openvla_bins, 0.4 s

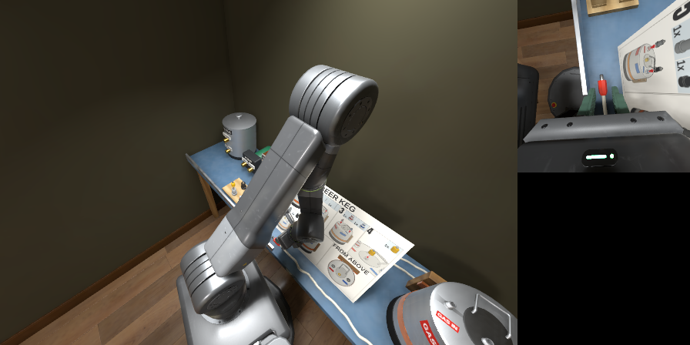R 93 270 721, -29 44 85, 77 -42 48, 30. Base. Camera 1528, 0 -70 -71

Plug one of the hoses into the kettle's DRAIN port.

122 135 138 123 121 132 68 128 128 128
